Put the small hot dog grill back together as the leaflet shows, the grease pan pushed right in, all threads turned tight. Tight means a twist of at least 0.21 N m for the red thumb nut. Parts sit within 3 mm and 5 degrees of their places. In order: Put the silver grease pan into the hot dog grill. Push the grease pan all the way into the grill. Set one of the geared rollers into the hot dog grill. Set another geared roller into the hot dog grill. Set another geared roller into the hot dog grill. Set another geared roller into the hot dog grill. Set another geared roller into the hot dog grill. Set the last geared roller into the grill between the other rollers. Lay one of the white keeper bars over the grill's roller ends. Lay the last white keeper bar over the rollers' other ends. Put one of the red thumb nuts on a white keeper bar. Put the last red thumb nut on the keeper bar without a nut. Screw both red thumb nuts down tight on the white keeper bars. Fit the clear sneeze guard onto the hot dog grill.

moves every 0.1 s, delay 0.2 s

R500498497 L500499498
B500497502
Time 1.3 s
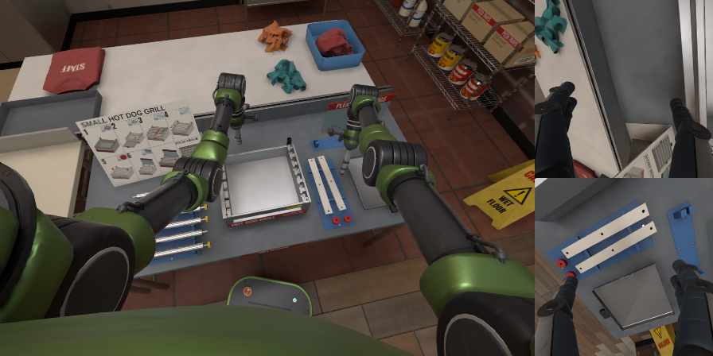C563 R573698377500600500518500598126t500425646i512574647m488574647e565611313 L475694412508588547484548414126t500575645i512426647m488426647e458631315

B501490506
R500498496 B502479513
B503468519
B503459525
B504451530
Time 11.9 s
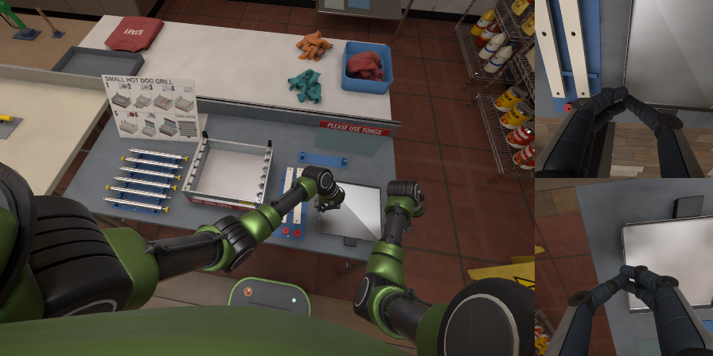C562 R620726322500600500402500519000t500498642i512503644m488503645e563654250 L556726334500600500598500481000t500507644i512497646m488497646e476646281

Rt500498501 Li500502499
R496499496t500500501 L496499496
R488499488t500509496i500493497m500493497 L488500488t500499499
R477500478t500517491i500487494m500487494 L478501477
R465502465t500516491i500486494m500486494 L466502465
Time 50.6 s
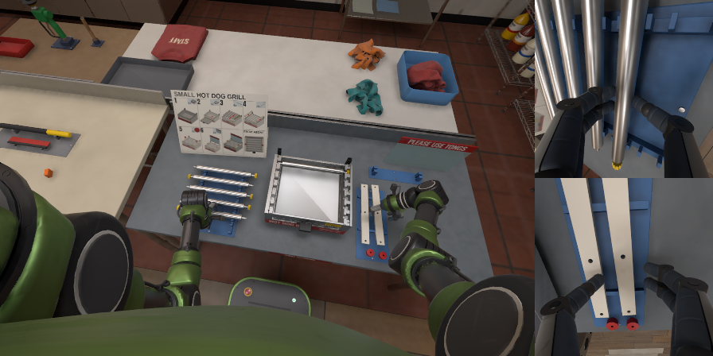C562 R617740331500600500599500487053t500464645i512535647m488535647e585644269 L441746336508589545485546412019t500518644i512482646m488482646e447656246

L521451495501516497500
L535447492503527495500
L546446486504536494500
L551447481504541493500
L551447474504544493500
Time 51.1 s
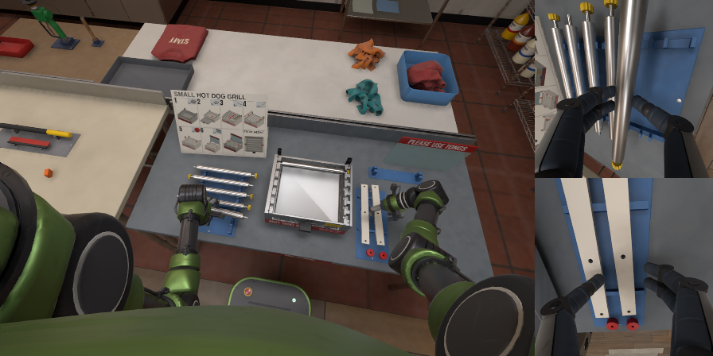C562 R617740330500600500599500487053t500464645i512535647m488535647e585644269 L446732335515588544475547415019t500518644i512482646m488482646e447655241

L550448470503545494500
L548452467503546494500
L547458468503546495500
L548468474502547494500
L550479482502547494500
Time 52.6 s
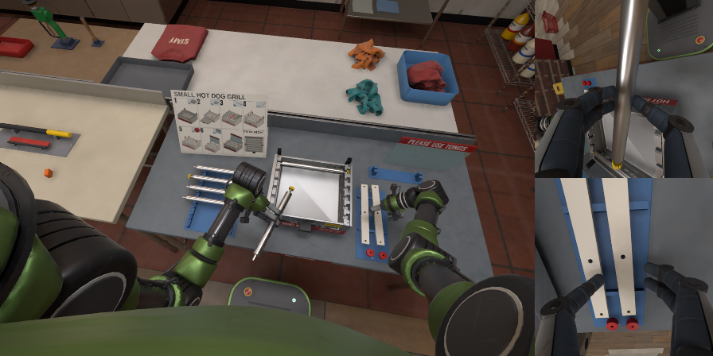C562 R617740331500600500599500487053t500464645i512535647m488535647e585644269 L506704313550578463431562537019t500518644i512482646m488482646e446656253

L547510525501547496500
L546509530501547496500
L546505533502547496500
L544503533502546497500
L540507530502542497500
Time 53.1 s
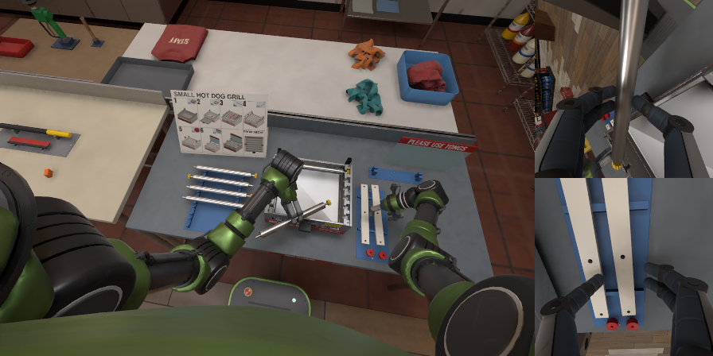C562 R617740330500600500599500487053t500464645i512535647m488535647e584644269 L523707318522576439468564569019t500518644i512482646m488482646e462653273

L533515524502535498500
L521521516502524498500
L511523508
L503518503
hold
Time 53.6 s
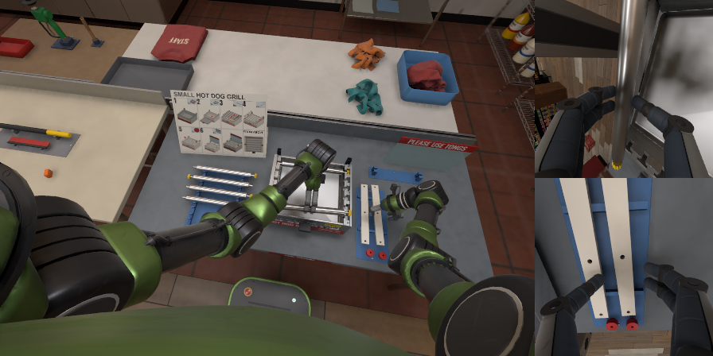C562 R616740330500600500599500487053t500464645i512535647m488535647e584644269 L537711328493577436507564576019t500518644i512483646m488482646e481641289

hold
hold
hold
hold
L498503499
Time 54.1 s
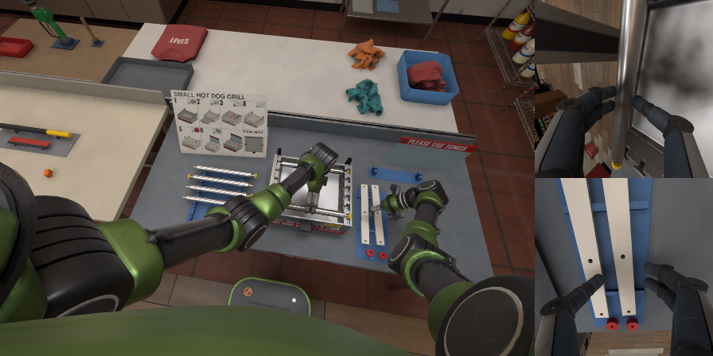C562 R616740330500600500599500487053t500464645i512535647m488535647e584644269 L539716330489578438514563576019t500518644i512483646m488482646e484639291

L497508500500499499500
L497514500
L497517500
L498517499m500517493
L499514499
L499508499
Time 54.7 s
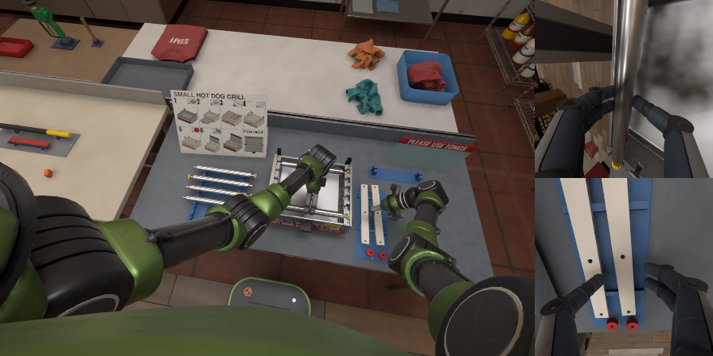C562 R616740330500600500599500487053t500464645i512535647m488535647e584644269 L538720330490578438513563576019t500518644i512483646m488482646e484639292

hold
hold
hold
hold
hold
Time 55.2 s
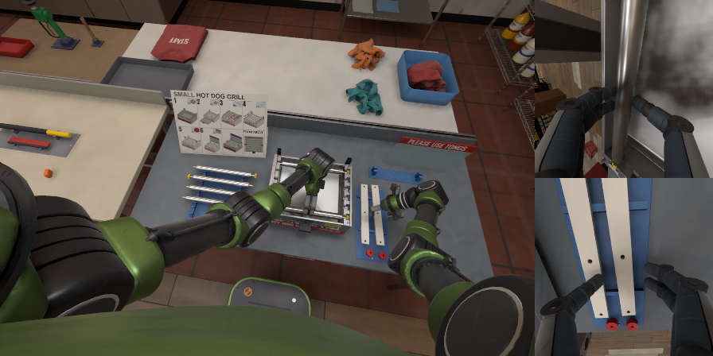C562 R616740330500600500599500487053t500464645i512535647m488535647e584644269 L538724330490578438513563576019t500518644i512483646m488483646e485637293

Lt500490497i500509497m500509497
L499497501t500501500i500501500m500501500
L500487506t500501500i500499500m500499500
L500477511500498500500t500502500i500497500m500497500
L494468512500491500500t500502500i500496500m500496500
L485465507500481500500t500509500i500490500m500490500
L472468493499468500500t500510500i500488500m500489500
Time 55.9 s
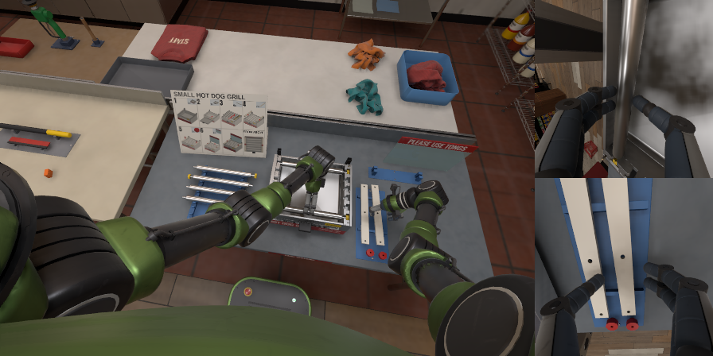C562 R616740330500600500599500487053t500464645i512535647m488535647e584644269 L539721332490578438513563577022t500521645i512481646m488481646e485637294

L461470480499457500500t500509500m500491500
L452470467499450500500t500505501
L446466461499446501500
L443464461499445501500
L441466466498445501500
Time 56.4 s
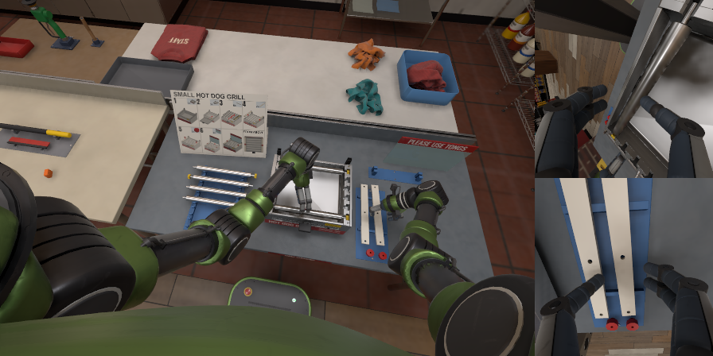C562 R616740330500600500599500487053t500464645i512535647m488535647e584644269 L530709329515578439482563576046t500532645i512469647m488469646e470648283

L441474479498445501500
L441484492498445500500
L440493504498445500500
L439498509499445500500
L438499510499445501500
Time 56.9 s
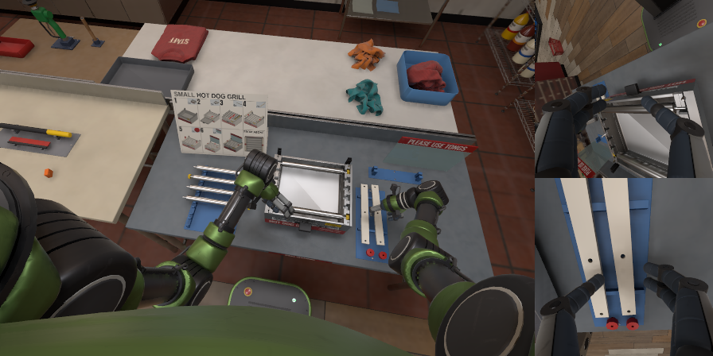C562 R617740331500600500599500487053t500464645i512535647m488535647e585644270 L510698320552577464437563544048t500533646i512468647m488469646e449656259

L437499509500445501500
L436505510499445503500
L437513514498446504500
L441527521497448504500
L446540529496451504500
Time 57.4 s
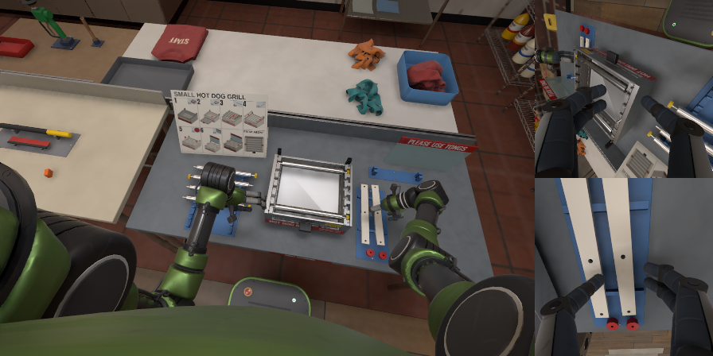C562 R617740331500600500599500487053t500464645i512535647m488535647e585644270 L487698325563577506423563490048t500533646i512468647m488469646e443655241

L450551532495454504500
L452556533494457505500
L452558528493459506500
L450558524493460506500
L450556517493461507500
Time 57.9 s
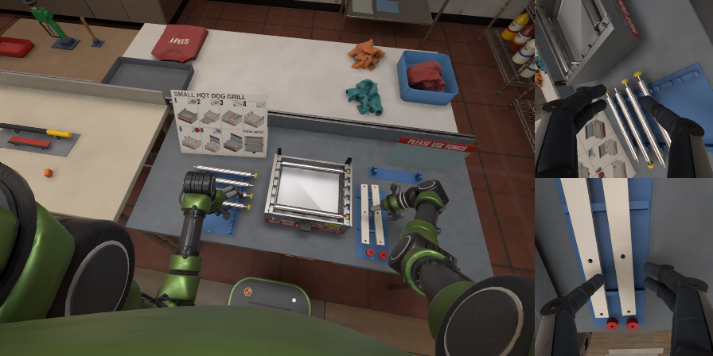C562 R617740331500600500599500487053t500464645i512535647m488535647e585644270 L466713337544582537443558442048t500533646i512468647m488469646e445655240

L451553511494464507500
L458543506495470506500
L468532503496477505500
L480519501497485503500
hold
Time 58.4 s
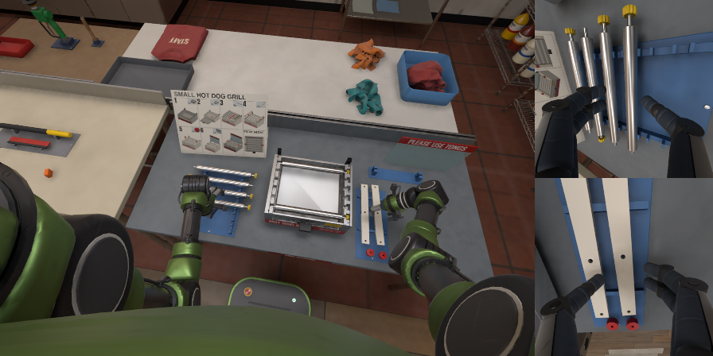C562 R617740331500600500599500487053t500464645i512535647m488535647e585644269 L447734344516588545474548416048t500533646i512468647m488469646e447656250

L495504499
L498501499
hold
hold
hold
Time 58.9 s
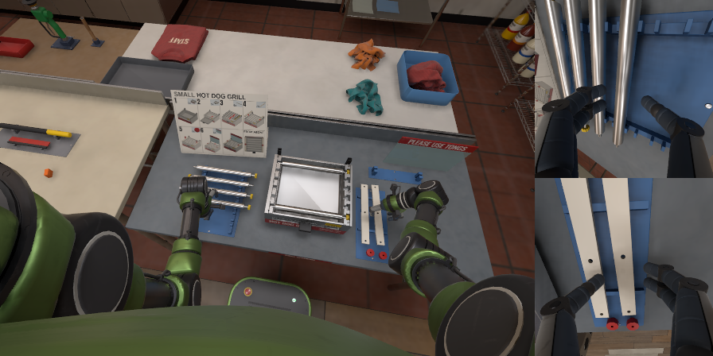C562 R617740330500600500599500487053t500464645i512535647m488535647e585644269 L442739345508589544485545412048t500533646i512468647m488469646e446656253

hold
hold
L500500499
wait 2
L502504502t500495500i500505500m500505500
L503508505
L504513508t500495500i500505500
L503516509t500494500i500505500m500505500
L502516508t500494500i500505500
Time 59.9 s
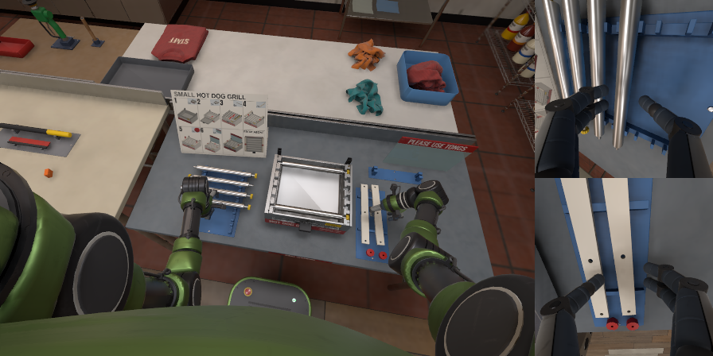C562 R617740331500600500599500487053t500464645i512535647m488535647e585644270 L443740346508589544484545412040t500529646i512472647m488472646e446656254

L501514507t500494500i500505500m500504500
L501509504t500494500i500505500m500504500
Lt500494500i500505500m500504500
L500502500t500494500i500505500m500504500
Lt500499500i500501500m500504500
